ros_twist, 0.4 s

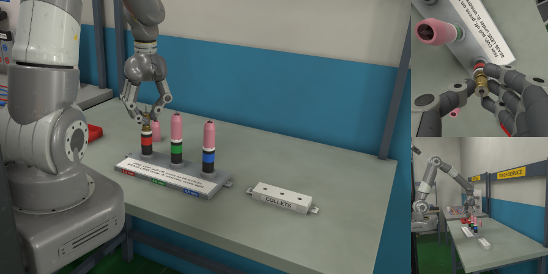R 471 208 150, -1 0 -100, -90 43 1, 15, tips 0 -17 174, 30 14 175, 0 21 180, -30 14 175. Camera -243 -601 570, 70 58 -41, 65 -76 3

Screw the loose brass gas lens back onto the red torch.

twist: {linear: {x: -0.005, y: -0.006, z: 0.001}, angular: {x: 0.00, y: -0.02, z: -1.72}}
gripper: {position: 0.000}
thumb: {thumb_x: 0.000, thumb_y: 0.010, thumb_z: -0.006}
index: {index_x: 0.000, index_y: -0.010, index_z: -0.003}
middle: {middle_x: 0.000, middle_y: -0.020, middle_z: -0.010}
ring: {ring_x: 0.000, ring_y: -0.010, ring_z: -0.003}
